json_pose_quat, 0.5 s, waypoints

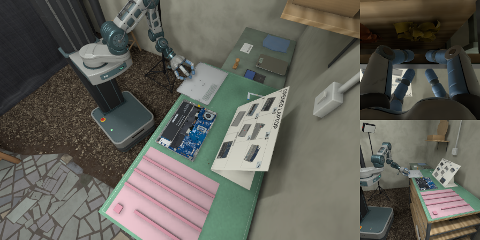R 474 416 5, 80 21 -56, 21 78 58, 38, tips 0 -29 157, 29 0 157, 0 28 157, -28 0 157. Base. Camera 1022 -218 797, -37 37 -85, 69 72 2
{"arm": {"position": [0.474, 0.416, 0.005], "rotation": [0.405, 0.231, 0.854, 0.233], "gripper": 0.038, "thumb": [0.000, -0.029, 0.157], "index": [0.029, 0.000, 0.157], "middle": [0.000, 0.028, 0.157], "ring": [-0.028, 0.000, 0.157]}, "base": [0.000, 0.000, 0.000]}

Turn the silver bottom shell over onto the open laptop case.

{"arm": {"position": [0.479, 0.417, 0.004], "rotation": [0.446, 0.225, 0.827, 0.258], "gripper": 0.037, "thumb": [0.000, -0.027, 0.157], "index": [0.028, 0.000, 0.157], "ring": [-0.029, 0.000, 0.158]}}
